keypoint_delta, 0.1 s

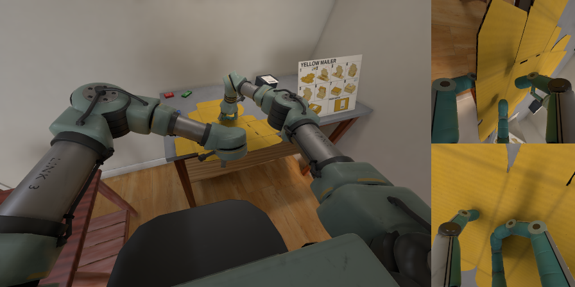R 61 496 640, -5 98 18, 13 19 -97, 35, tips 0 -55 149, 6 -9 124, -5 -9 124. L 35 450 393, -1 80 61, -81 -36 46, 44, tips 0 30 132, 26 -15 133, -26 -15 132. Base. Camera 505, 0 73 69, 100 0 0

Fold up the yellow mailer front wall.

R502520498504508467500496497t500518501i486500488m513500488 L496456516503501496496498500t500500500i499500500m500500500
